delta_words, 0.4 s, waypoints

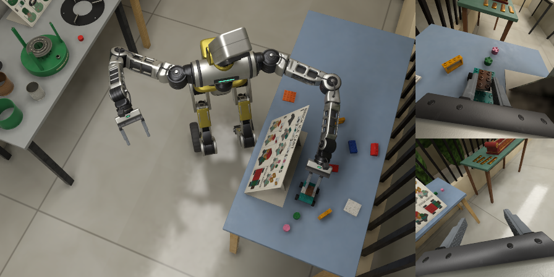R -374 1605 745, 35 57 -74, -90 0 -43, 82. L 396 1821 581, -33 58 -75, -92 0 40, 31. Base. Camera 1914, -4 91 42, 100 4 0

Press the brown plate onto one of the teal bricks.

R right 0 tipaway 0 L left 4 down 1 near 10 tipaway 0 close 10 B500500500
